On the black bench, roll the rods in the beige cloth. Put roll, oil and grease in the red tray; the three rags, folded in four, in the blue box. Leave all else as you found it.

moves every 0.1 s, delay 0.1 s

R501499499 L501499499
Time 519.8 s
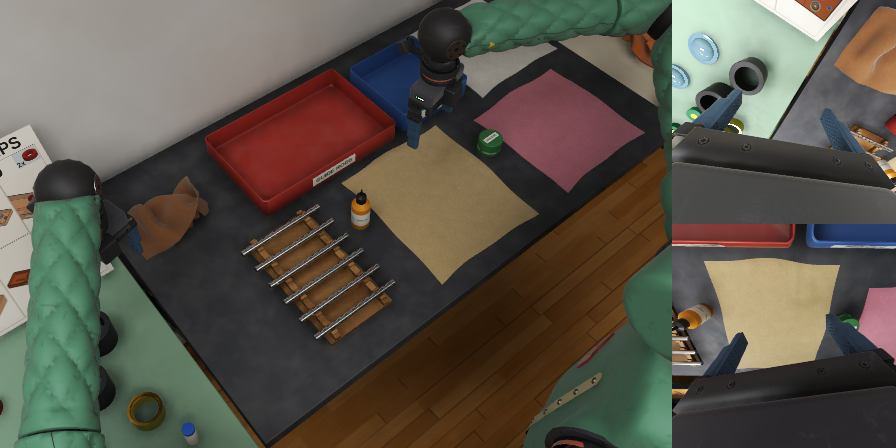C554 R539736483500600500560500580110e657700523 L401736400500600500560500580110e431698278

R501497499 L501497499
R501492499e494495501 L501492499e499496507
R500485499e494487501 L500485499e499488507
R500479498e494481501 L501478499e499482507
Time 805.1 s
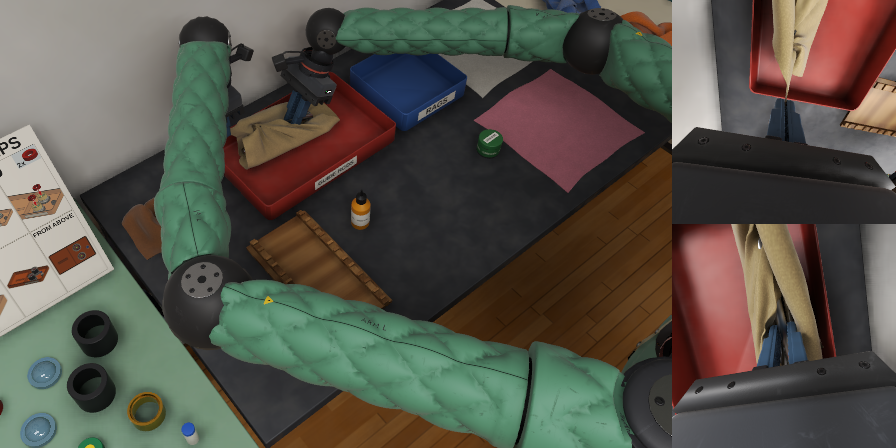C554 R470760510463590475435494575011e616701504 L439739482501600500563500422002e458681355

L498494497
hold
hold
hold
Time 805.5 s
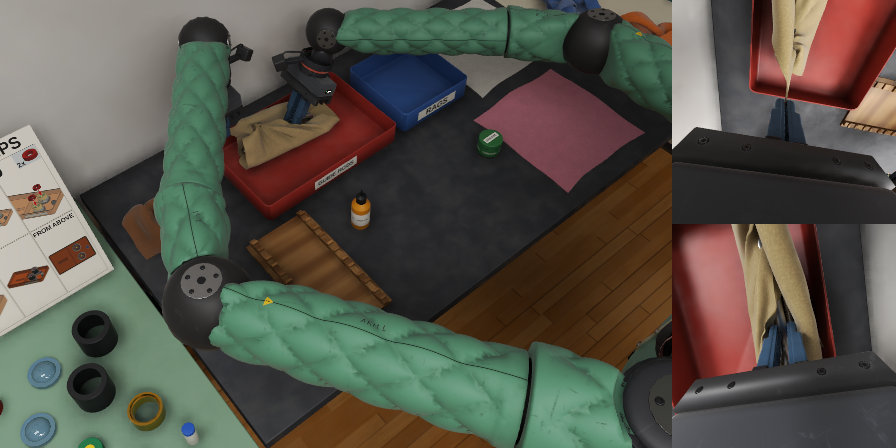C554 R470760510463590475435494575011e616701504 L439739481501600500563500422002e457681354

hold
hold
hold
hold
hold
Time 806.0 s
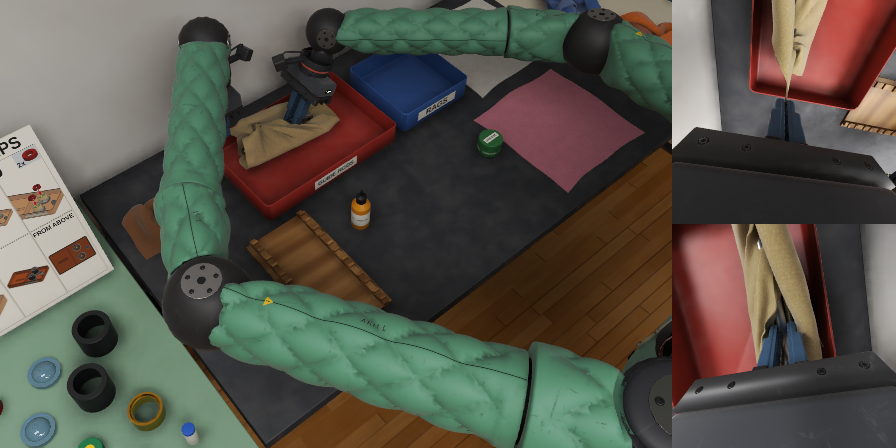C554 R470760510463590475435494575011e616701504 L439739481501600500563500422002e457681354

hold
hold
hold
hold
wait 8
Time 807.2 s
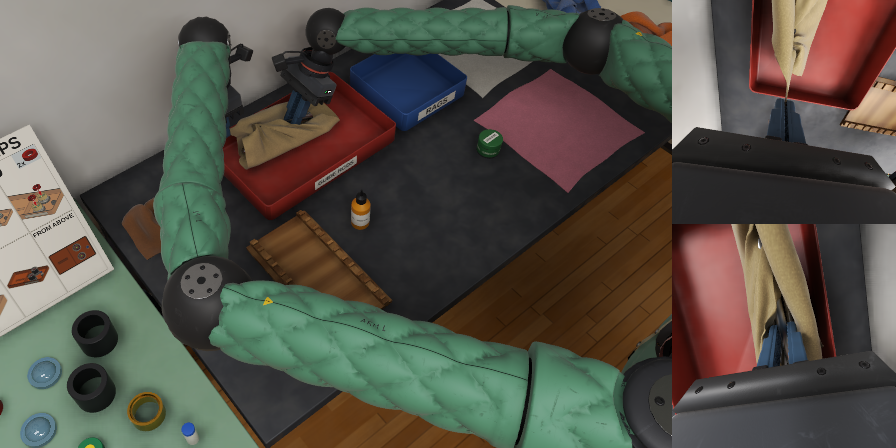C554 R469760509463590475435494575011e616701504 L439739481501600500563500422002e457681354

hold
hold
hold
hold
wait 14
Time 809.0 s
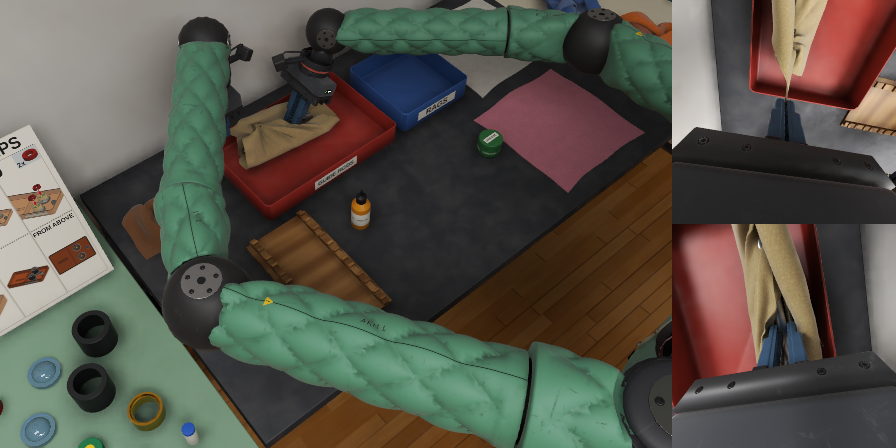C554 R469760509463590475435494575011e616701504 L439739481501600500563500422002e457681354

L498494497
L497494497
L497493497
hold
L497493497
hold
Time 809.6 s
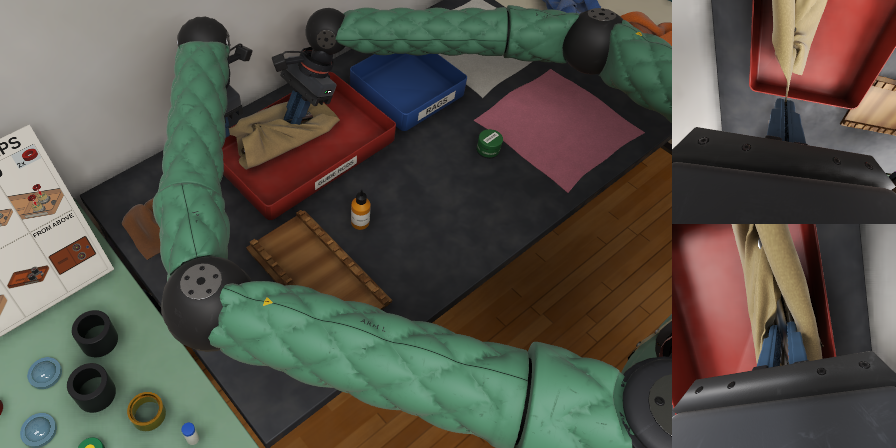C554 R469760509463590475435494575011e616701504 L439739481501600500563500422002e457681354

L497493496
hold
L497494497
L497494497
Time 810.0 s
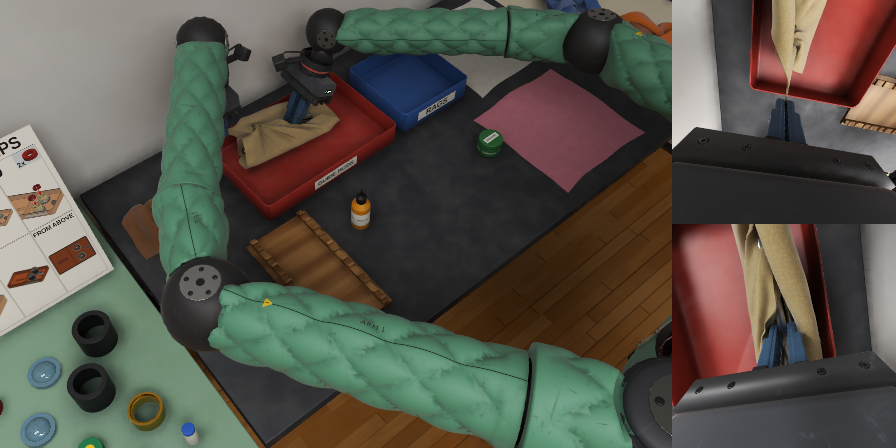C554 R469760509463590475435494575011e616701504 L439738481501600500563500422002e457681354

L497493496
hold
hold
hold
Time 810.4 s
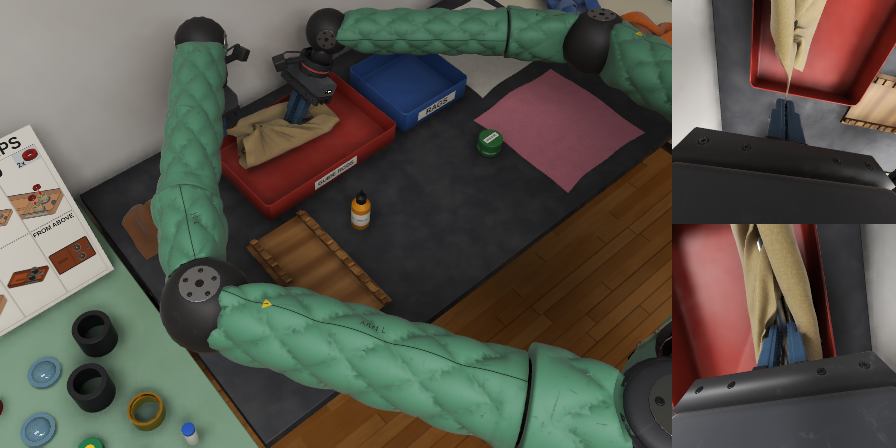C554 R470760510464590475435494575011e616701504 L438738480501600500563500422001e457681353

hold
hold
L498495498
hold
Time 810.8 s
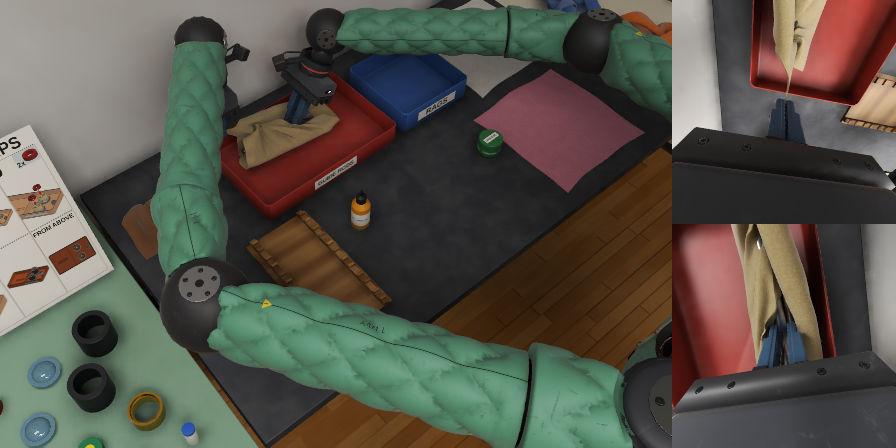C554 R470760510464590475434494575011e616701504 L438738480501600500563500422001e457681353

hold
hold
hold
hold
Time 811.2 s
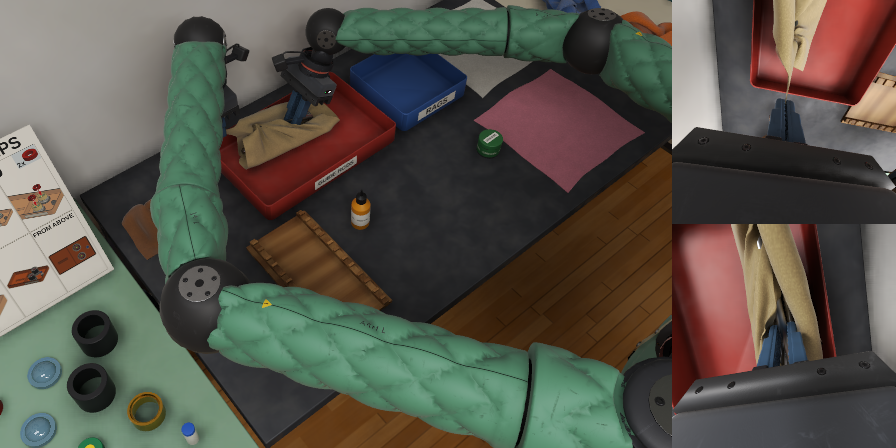C554 R470760510464590475435494575011e616701504 L438738480501600500563500422001e457681353

hold
hold
L500495499
L501496501
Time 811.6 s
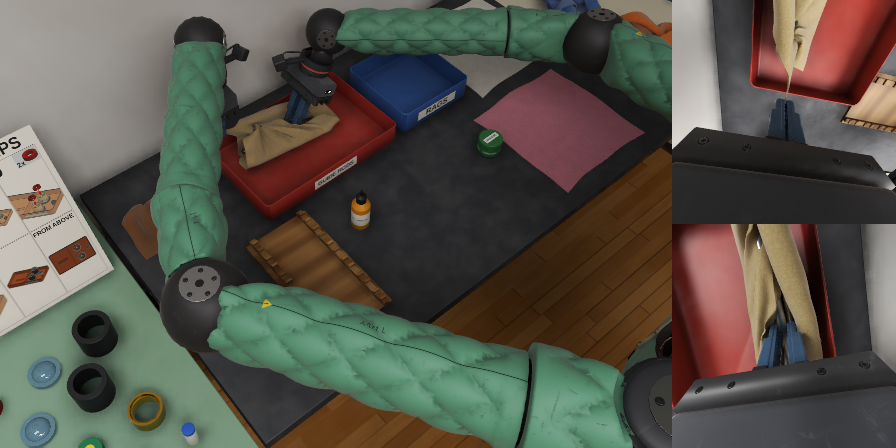C554 R470760510464590475435494575011e616701504 L438738480501600500563500422001e457681353

L503496502
L504497503
L505497504
L505498504e506502516
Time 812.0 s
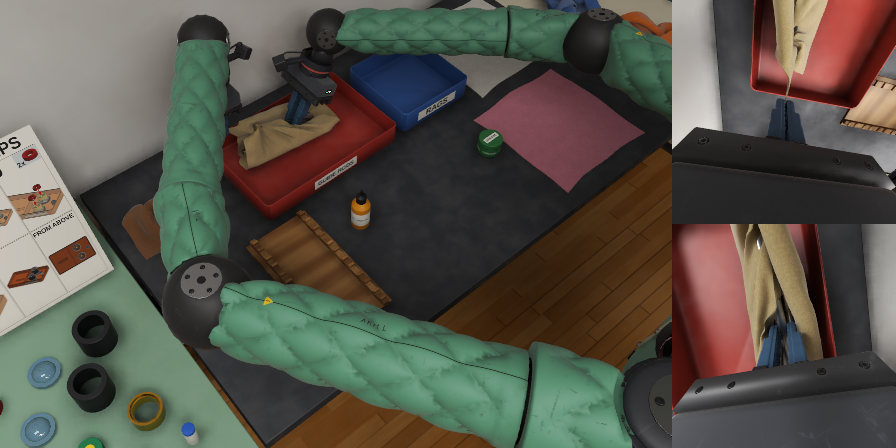C554 R470760510464590476434494575011e616701504 L439738482500600500563500422001e457681354

L505498504e505501517
Re488502494 L506498505
R502499500 L505499504
L504497503
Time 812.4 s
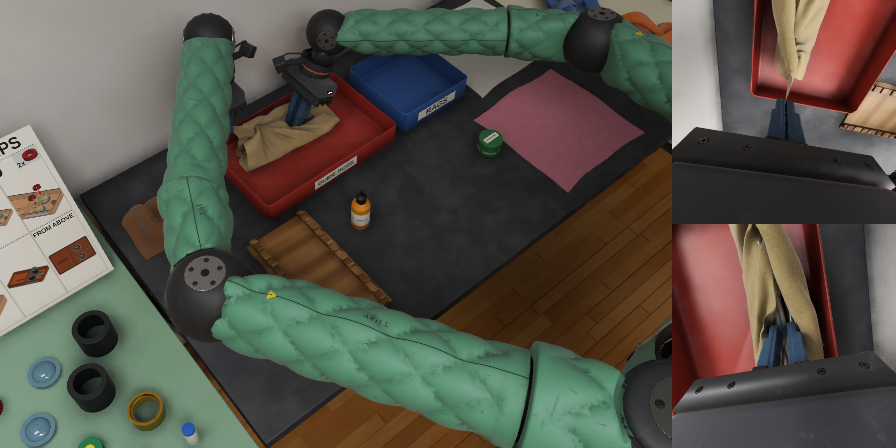C554 R470761510464590476434494575011e616701504 L441738484500600500563500422001e458680356

hold
L502498500
hold
hold
